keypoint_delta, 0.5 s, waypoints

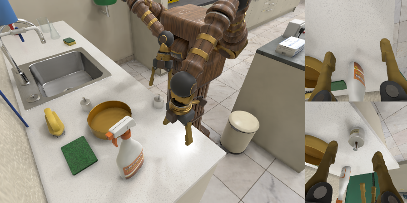R 27 519 682, -12 93 -36, 95 0 -31, 79. L 78 504 388, 0 100 0, 62 0 -79, 100. Camera 636, -1 68 73, 100 2 0

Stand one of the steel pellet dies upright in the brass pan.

R492578471 L500500500500500500500500500
